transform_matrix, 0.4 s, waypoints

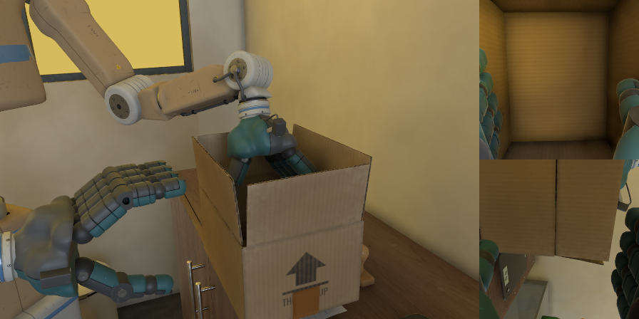R 539 -30 207, 59 80 -12, 8 9 99, 146, tips 0 -88 180, 43 84 184, 14 84 184, -14 84 184, -43 84 184. L 631 177 160, 24 -26 -93, -71 -70 1, 150, tips 0 85 184, 43 -90 183, 14 -90 183, -14 -90 183, -43 -90 183. Camera 866 -414 472, -42 85 -31, 90 43 -4
right matrix: -0.801 0.076 0.593 0.539 0.598 0.090 0.796 -0.030 0.008 0.993 -0.117 0.207; gripper: 0.146; thumb: 0.000 -0.088 0.180; index: 0.043 0.084 0.184; middle: 0.014 0.084 0.184; ring: -0.014 0.084 0.184; little: -0.043 0.084 0.184
left matrix: 0.658 -0.713 0.241 0.631 -0.664 -0.701 -0.260 0.177 0.355 0.011 -0.935 0.160; gripper: 0.150; thumb: 0.000 0.085 0.184; index: 0.043 -0.090 0.183; middle: 0.014 -0.090 0.183; ring: -0.014 -0.090 0.183; little: -0.043 -0.090 0.183

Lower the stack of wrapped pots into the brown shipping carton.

right matrix: -0.802 0.077 0.593 0.540 0.597 0.090 0.797 -0.030 0.008 0.993 -0.118 0.207; thumb: 0.000 -0.087 0.181
left matrix: 0.658 -0.712 0.246 0.632 -0.666 -0.702 -0.253 0.179 0.353 0.003 -0.936 0.136; gripper: 0.156; thumb: 0.000 0.126 0.160; index: 0.043 -0.108 0.175; middle: 0.014 -0.108 0.175; ring: -0.014 -0.108 0.175; little: -0.043 -0.108 0.175
